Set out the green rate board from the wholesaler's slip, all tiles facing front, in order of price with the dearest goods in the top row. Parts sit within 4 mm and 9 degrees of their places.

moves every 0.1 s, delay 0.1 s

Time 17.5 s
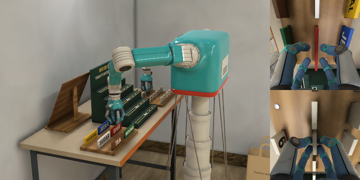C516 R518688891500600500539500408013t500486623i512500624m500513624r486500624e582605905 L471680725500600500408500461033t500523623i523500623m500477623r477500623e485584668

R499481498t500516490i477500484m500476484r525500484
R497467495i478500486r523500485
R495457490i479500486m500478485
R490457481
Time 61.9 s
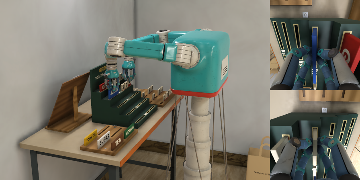C516 R488654840500600500539500408008t500489622i511500622m500511622r489500622e547593882 L465653782500600500408500461009t500510623i512500623m500488622r490500622e477578714

R501505500i479499486m499479486r521499486 L501504500m501523486
R501505499i479499486m499479486r521499486 L501504500m501523486
R501504499i479498486m499479486r521498486 L501503499m501523485
Ri479498486m499479486r521498486 L501501499m501523485r522500485
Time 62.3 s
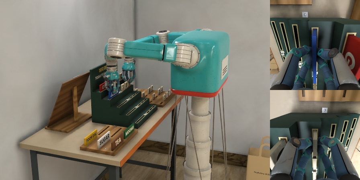C516 R488656840500600500539500408008t500489622i511500622m500511622r489500622e547595882 L465656782500600500408500461009t500510623i512500623m500488623r490500622e477580714

Ri479498486m499479486r521498486 Li476500484m501523485
Ri479498486m499479486r521498486 Lm501523485
Ri479498486m499479486r521498486 Lm501523485
Rt500511494i485499491m499484491r515499491 L501499500t500489494i483500490m501517491r516500490
Rt500503499i495500498m500495498r505500498 Lt500497499i495500498m500505498r505500498
Rt500499500i501500500m500501500r499500500 Lt500501500i501500500m500499500r499500500
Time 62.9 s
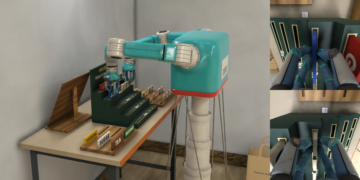C516 R488657840500600500539500408009t500489622i512500622m500511622r488500622e547595882 L465656782500600500408500461009t500510623i512500623m500488623r490500622e477580714

R501499500t500498500i502500500m500502500r498500500 Lt500502500i502500500m500498500r498500500
Rt500497499i503500499m500503499r497500499 Lt500503499i503500499m500497499r497500499
Rt500496500i504500500m500505500r496500500 Lt500505500i504500500m500496500r496500500
Rt500490500i510500500m500510500r490500500 Lt500512500i510500500m500489500r489500500
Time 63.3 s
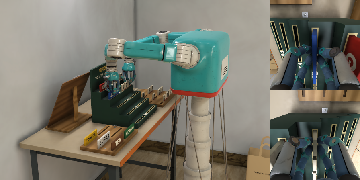C516 R488657840500600500539500408015t500486622i515500622m500514622r485500622e547595882 L465657782500600500408500461016t500513623i515500623m500485623r487500622e477580714

Rr492500501 Lt500510500r489500500
Rt500495501i506500501 Lt500506500i505500500m500495500r493500501
Rm500502501 Lt500501500
R501497500 L501496499
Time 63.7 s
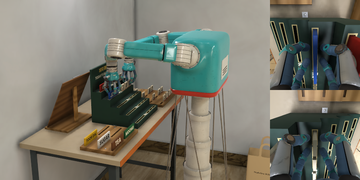C516 R488657840500600500539500408033t500477623i523500623m500523623r477500623e547595882 L465657782500600500408500461034t500524623i523500623m500476623r477500623e477580714

R501493500 L501489499
R501489500 L501482497
R503483500 L503479491
R506480501 L505481483
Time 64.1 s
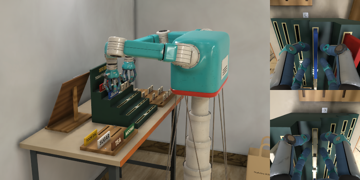C516 R488654840500600500539500408033t500477623i524500624m500523624r477500623e547594882 L465652781500600500408500461034t500523623i523500623m500476623r476500623e477578713

R511482504 L508488470
R516488507 L511497459
R522494510 L512507452
R527500512 L511513451
